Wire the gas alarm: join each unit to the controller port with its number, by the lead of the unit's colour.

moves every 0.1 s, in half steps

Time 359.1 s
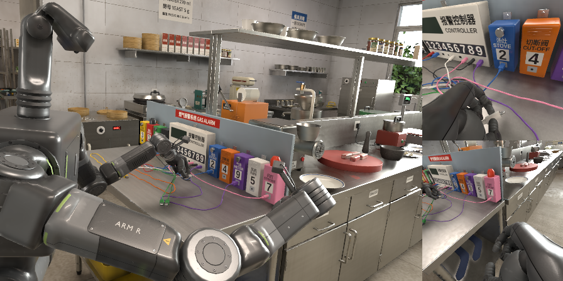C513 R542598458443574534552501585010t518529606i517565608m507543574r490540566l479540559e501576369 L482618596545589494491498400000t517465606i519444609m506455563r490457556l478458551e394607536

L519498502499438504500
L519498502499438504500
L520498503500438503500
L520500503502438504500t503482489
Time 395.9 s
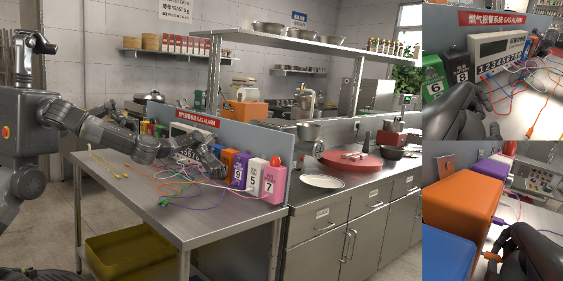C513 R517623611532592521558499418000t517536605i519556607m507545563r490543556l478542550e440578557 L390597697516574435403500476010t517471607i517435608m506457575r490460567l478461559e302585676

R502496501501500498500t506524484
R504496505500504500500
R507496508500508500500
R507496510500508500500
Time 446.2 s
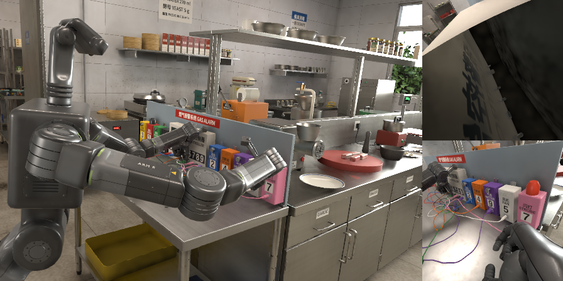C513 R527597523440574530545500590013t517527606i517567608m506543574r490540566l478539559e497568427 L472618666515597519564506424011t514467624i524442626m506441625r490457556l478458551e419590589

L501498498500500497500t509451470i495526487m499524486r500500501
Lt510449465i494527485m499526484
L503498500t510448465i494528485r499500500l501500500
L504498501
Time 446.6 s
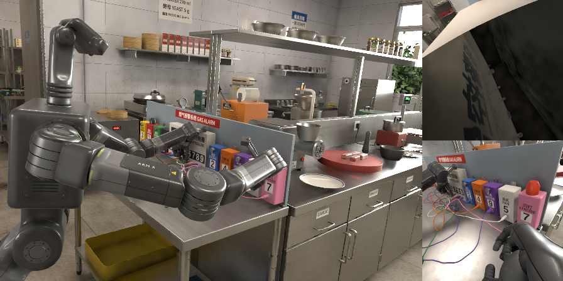C513 R527597523440574530545500589013t517527606i517567608m506543574r490540566l478539559e497568427 L472618666516597519564505424009t513466624i523442625m506441625r490457557l478458552e419590589

L510496503501496498500t510450466r500500499
L513498503501494498500
L518496503501492498500
L520498503500494500500
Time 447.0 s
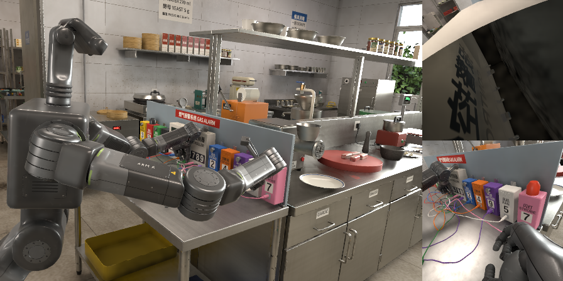C513 R527597523440574530545500590013t517527606i517567608m506543574r490540566l478539559e497568427 L473618666515597520568505427009t512465624i523443625m506441625r490457556l478458551e422588589

L522498504500494500500
L524500505501494498500
L524498505501494498500t513450466m498527483
L525500507502496497500t512450466m498527484
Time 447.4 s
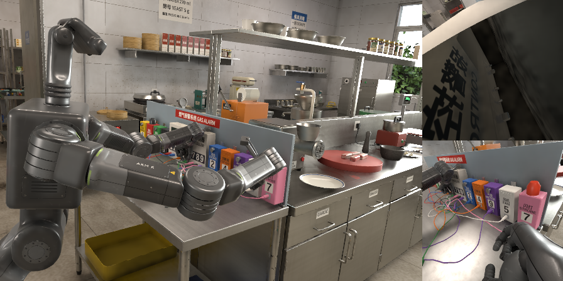C513 R526597523440574530544500590013t517527606i517567608m506543574r490540566l478539559e497568427 L474618667512597520572505430009t510465623i523443625m506441625r490457556l478458551e427583588

L524500505
L515500504501506496500
L502498501501516496500
L496498499502520497500
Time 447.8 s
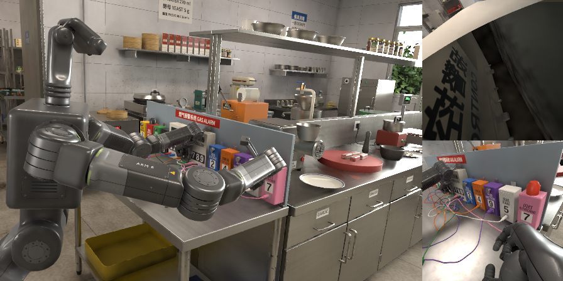C513 R527597523440574530545500589013t517527606i517567608m506543574r490540566l478539559e497568427 L474618667514597520569505428009t510465623i523442626m507441625r490457556l478458551e426584589

hold
L501498498
hold
hold
Lt508459478i496522490m498521489
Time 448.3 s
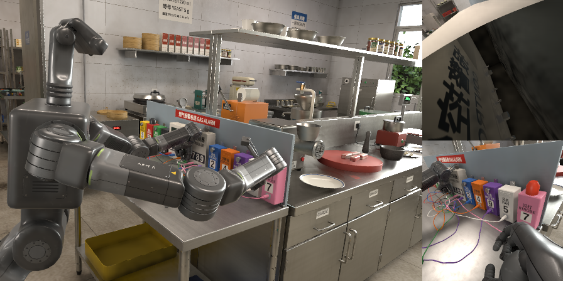C513 R527597523440574530545500589013t517527606i517567608m506543574r490540566l478539559e497568427 L474618667515597520566505425009t511465623i523442626m507441625r490457556l478458551e423587589

L501496498t502485495i499508497m499507497
L501496498498504499500t499500500i499499500m499500500
Lt499501500i499498500m500499500
L501496498500502500500t500501500i499498500m500498500
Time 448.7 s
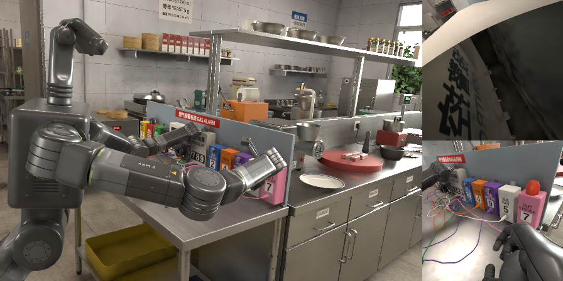C513 R527597523440574530545500589013t517527606i517567608m506543574r490540566l478539559e497568427 L474617667515597519566504425013t511468624i523440626m506440626r490457556l478458551e423587589

L500494497t500501500i500498500m500498500
L496480495t501505500i500495500m500495500r500501501l500501501
L489462489t503506499i500492499m500492499r500502504l500500503
L470440477t503504500i500493499m500496499r500501503l500502505
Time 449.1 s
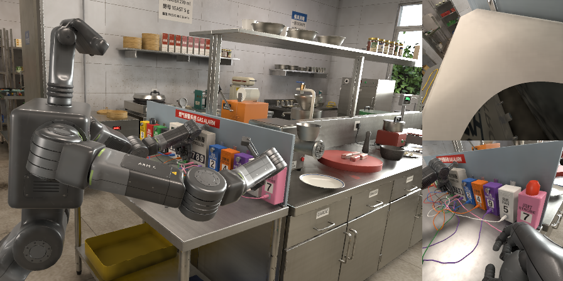C513 R527597523440574530545500589013t517527606i517567608m506543574r490540566l478539559e497568426 L473613666515597519565505425025t513473624i523434625m507433625r490459559l478459553e422588589

L451432462500506500500t503501500i501498500m500499500r500501507l500501503e448524515
L444440452500526500500l501502504
L445458447500546500500i500502500m500501500
L455476450499560502500r500500502l501501503
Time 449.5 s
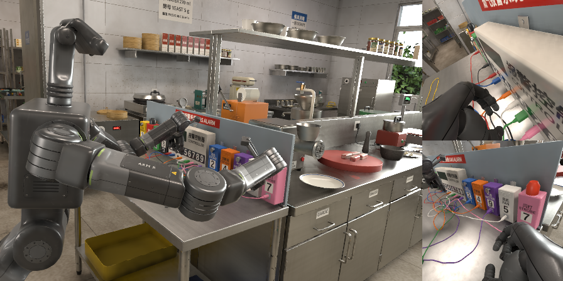C513 R527597523440574530545500590013t517527606i517567608m506543574r490540566l478539559e497568426 L464604658519597517550505414025t515473624i524433625m507433625r490460565l479461558e409594592

L466488456500566503500
L476496462500568503500l500500501
L478500466499566502500
L478500466500566500500
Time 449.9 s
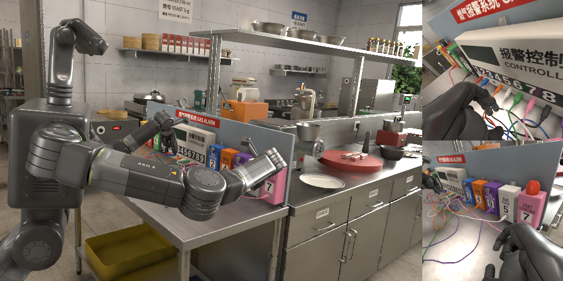C513 R527597523440574530545500589013t517527606i517567608m506543574r490540566l478539559e497568427 L459603650523597507509505401025t515473624i523434625m507433625r490460566l479461559e392600593

L478500466500566500500
L478500466502566501500
L480500467500566503500
L480500467499566502500
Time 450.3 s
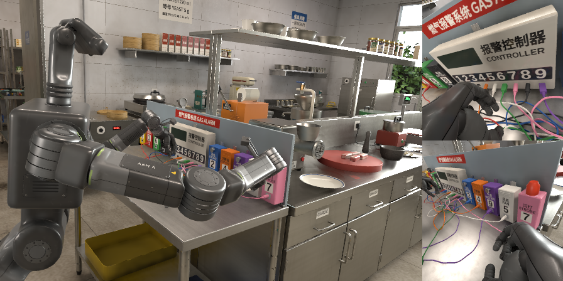C513 R527597523440574530545500589013t517527606i517567608m506543574r490540566l478539559e497568427 L455604644523597498466506406025t515473624i523434625m507433625r490460566l479461559e378602592

L480500467500566500500
L478500466500566500500
L480502467502566501500
L480502467499566502500
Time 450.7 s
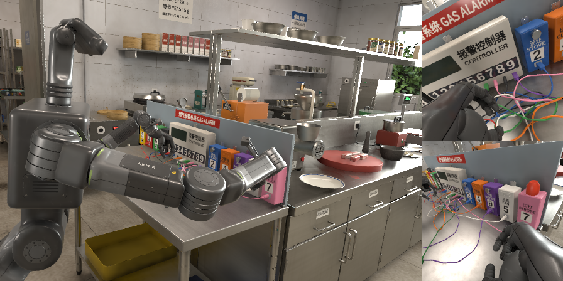C513 R527597523440574530545500589013t517527606i517567608m506543574r490540566l478539559e497568427 L452605638520597490433506426025t515473624i523434625m507433625r490460566l479461559e370601591

L481502465499566502500
L481500465499566502500
L481500465502564501500
L483500467502564501500
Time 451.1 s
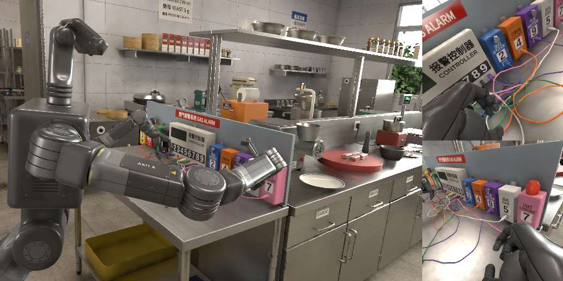C513 R527597523440574530545500589013t517527606i517567608m506543574r490540566l478539559e497568427 L448605631512598482406505465025t515473624i523434625m507433625r490460566l479461559e367599592

L483502467500562500500
L486500472500552500500
L489498479500538500500
L493498487500520500500
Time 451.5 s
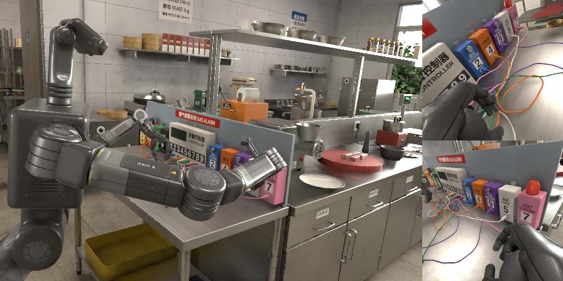C513 R527597523440574530545500589013t517527606i517567608m506543574r490540566l478539559e497568427 L446606627506598479400505494025t515473624i523434625m507433625r490460566l479461559e367596594

hold
L498498496500502500500
hold
hold
B500497499
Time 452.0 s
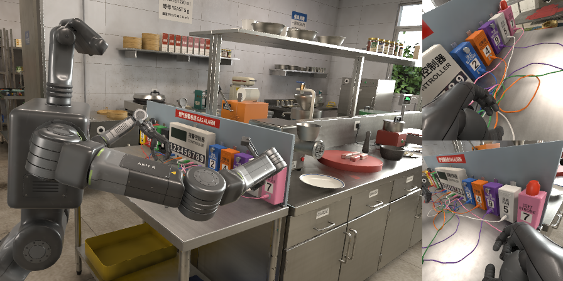C513 R527597523440574530545500589013t517527606i517567608m506543574r490540566l478539559e497568427 L445606626505598479400504498025t515473624i523434625m507433625r490460566l479461559e367596595

B498488498
L500496497 B496476496
B493462494
B491451491
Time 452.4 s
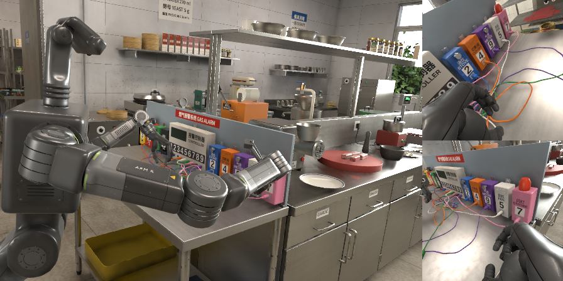C513 R529597514440575530545501589013t517527606i517567608m506543574r490540566l478539559e498568416 L448606618505598479400505499025t515473624i523434625m507433625r490460566l479461559e369596586

B489442489
B489437488
B488434488
B488435489
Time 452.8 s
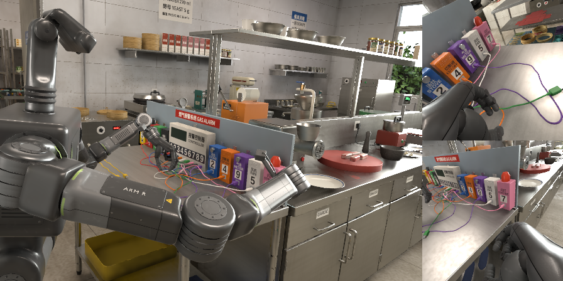C513 R534598479441574532549500587013t517527606i517567608m506543574r490540566l478539559e500568388 L458606586504598479400504502025t515473624i523434625m507433625r490460566l479461559e377596562

B489437489
B490444490
B491452491
B493463493
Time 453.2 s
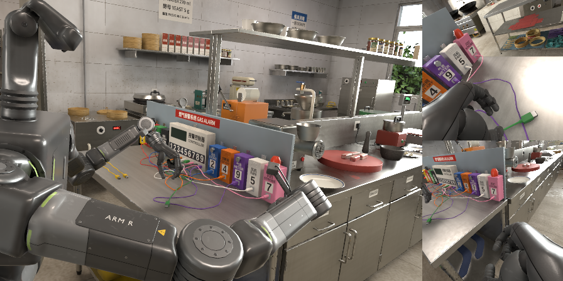C513 R537597454442574534551500586013t517527606i517567608m506543574r490540566l478539559e501568361 L463606563503598479400504505025t515473624i523434625m507433625r490460566l479461559e383596538

B496475495
B498488498
hold
hold
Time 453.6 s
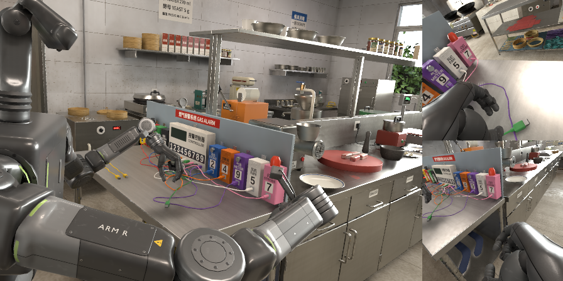C513 R538597447443574535552500586013t517527606i517567608m506543574r490540566l478539559e501568353 L465606556503598479400504506025t515473624i523434625m507433625r490460566l479461559e384596531

hold
hold
hold
hold
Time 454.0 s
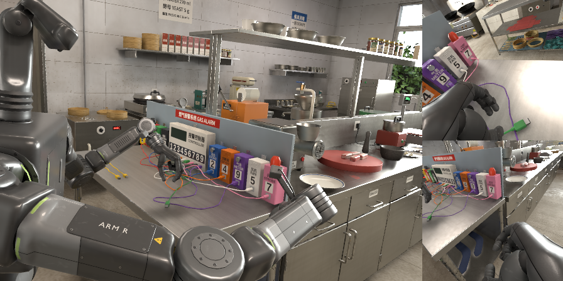C513 R538597447443574534552500586013t517527606i517567608m506543574r490540566l478539559e501568353 L465606557503598479400504506025t515473624i523434625m507433625r490460566l479461559e384596531

hold
hold
hold
hold
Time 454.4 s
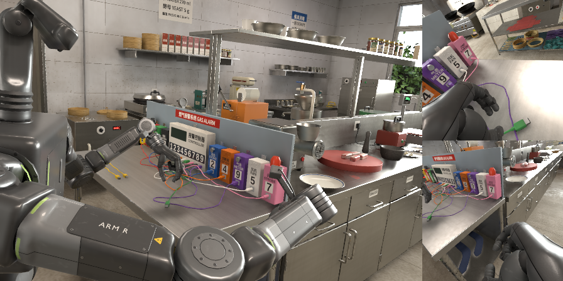C513 R538597448443574534552500586013t517527606i517567608m506543574r490540566l478539559e501568353 L465606557503598479400504506025t515473624i523434625m507433625r490460566l479461559e384596531

L499514489t500501500i500499500
L499532479t500500501
L498556466
L499566462502500501500
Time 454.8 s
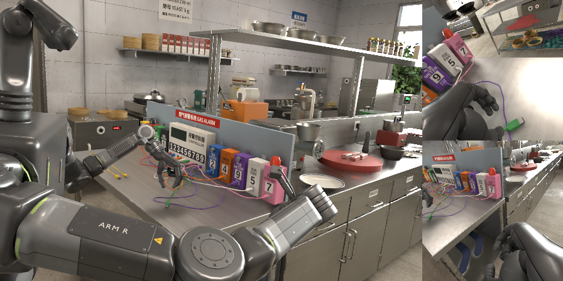C513 R538597447443574534552500586013t517527606i517567608m506543574r490540566l478539559e501568353 L465613553503598479400504506026t515474625i523433625m507433625r490460566l479461559e383599529

L499570462i500501500
L499562472
L499550482
L499538492
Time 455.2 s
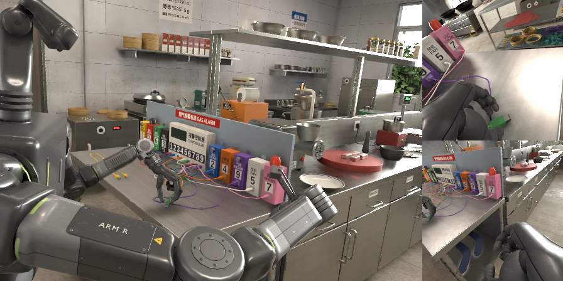C513 R538597447443574534552500586013t517527606i517567608m506543574r490540566l478539559e501568353 L465625548503598479400504506025t515473625i523434625m507433625r490460566l479461559e380605523

L499524502
L498516506
hold
L499506502t498500499
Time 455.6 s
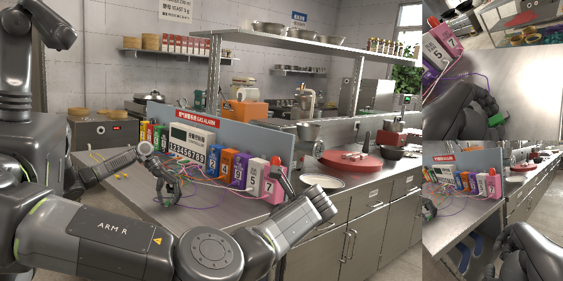C513 R538597447443574534552500586013t517527606i517567608m506543574r490540566l478539559e501568354 L465627549503598479400504506025t517473625i523434625m507434625r490460566l479461559e380606522

hold
Lt497500499m500499500
Lt496500500m499499501
L499504502t498497500i500504500m500503501
L500504503
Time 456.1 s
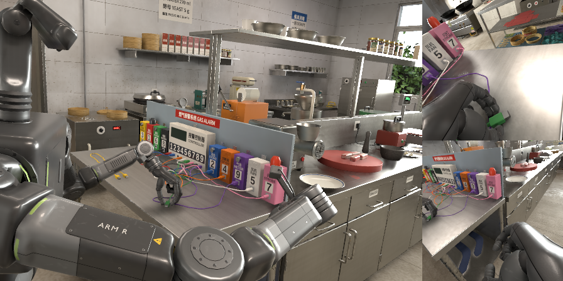C513 R538597447443574534552500586013t517527606i517567608m506543574r490540566l478539559e501568354 L465627549503598479400504506021t516472624i523436625m507435625r490460566l479461559e380606522

Lt499497500i500504500m500504500
Lt500497500i500504500m499504500
L497506500t499497500i500504500m499504500
Lt499497500i500504500
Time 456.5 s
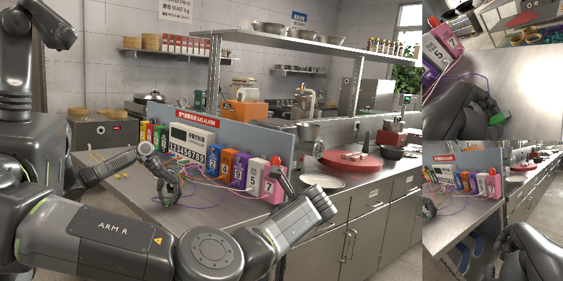C513 R538597447443574534552500586013t517527606i517567608m506543574r490540566l478539559e501568354 L465627550503598480400504506015t516470624i524440625m506440624r490460566l479461559e380606522

Lt499501500m500504501
Li500499500
L497496498m500504501
L497474498t499499500i500501500m500499500
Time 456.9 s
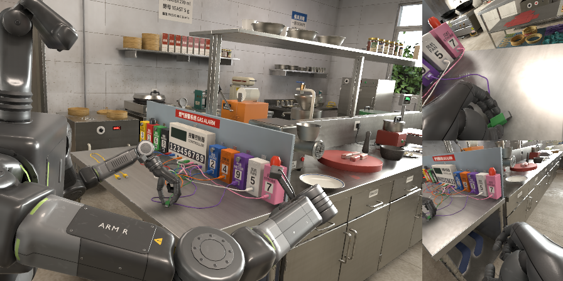C513 R538597447443574534552500586013t517527606i517567608m506543574r490540566l478539559e501568354 L466627550503598480400505506015t516471624i524440625m506442625r490460566l479461559e380606522

L495450504499492502500t500491498i499505499m500502499r500500499l500500499
L493426512500480500500t501483495i499509497m500506496r500500497l501500497
L489430521499466502500t501486496m500506497
L484446531499452502500t501487496r500500497l501499497
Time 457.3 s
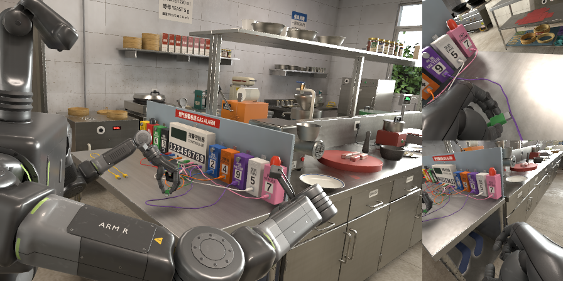C513 R538597447443574534552500586013t517527606i517567608m506543574r490540566l478539559e501568353 L464615553505598479401503491012t515469624i524443625m507442625r490460563l479461557e380603525

L482470537499444502500m499506498r500500497
L480484540500442500500r500500497l500500498
L482492539500442500500r500500497l500500498
L481498538500442500500l500500498
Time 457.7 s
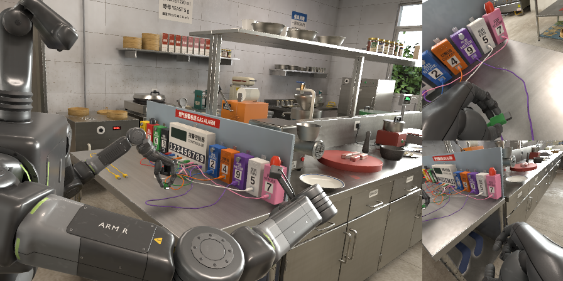C513 R538597447443574534552500586013t517527606i517567608m506543574r490540566l478539559e501568353 L461613560511598482409503459012t515469624i524443625m506442625r490460560l479461554e377604523

L482498539500440500500r500499497l500499498
L482498537499442502500l500499498
L482498537499442502500e510514487
L482498537499442502500r499499499l500499499
